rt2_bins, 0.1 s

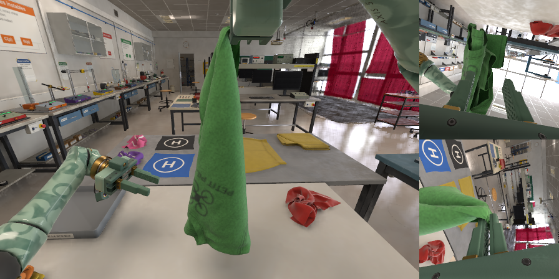R 517 -67 618, 95 0 -30, 30 0 95, 4. L 590 133 268, -26 -94 -23, 96 -27 0, 42. Base. Head -3 22. Camera 178 -5 563, 93 -5 -38, -5 -100 0

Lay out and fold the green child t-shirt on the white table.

0 128 128 128 128 128 128 241 129 123 125 127 129 126 157 128 128 128 128 128
